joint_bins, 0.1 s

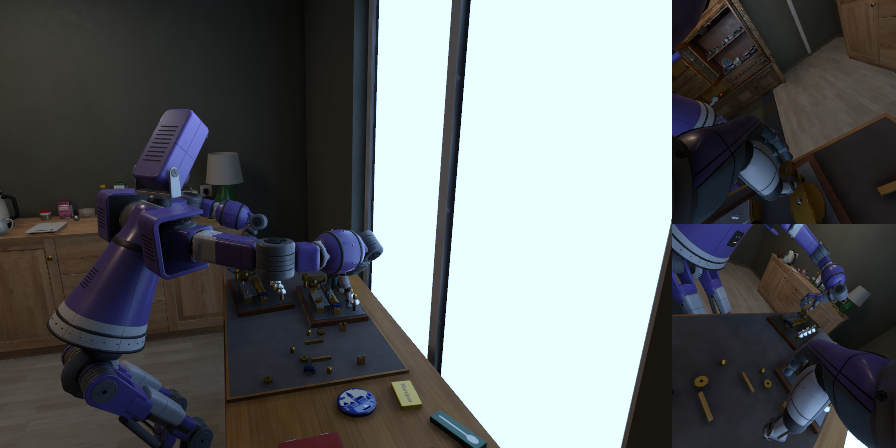R joints 119 78 -97 74 129 -87 -95, 435 -436 179, 0 0 -100, 3 100 0, 49, tips 15 2 125, 15 90 125, 6 43 74, -10 40 66. L joints 112 33 -102 80 103 -108 -155, 464 204 95, 2 -1 -100, 92 -39 2, 21, tips 16 -29 124, 25 -65 125, 6 -64 125, -10 -43 56. Torso joints 415. Base. Camera -410 -1273 748, 68 68 -27, 71 -70 0

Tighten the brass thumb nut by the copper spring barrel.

122 134 127 134 126 126 112 100 128 131 128 128 124 128 128 128 128 128 128 128 129 128 129 129 129 127 129 68 128 130 128 128 126 128 128 126 128 128 128 129 128 128 128 128
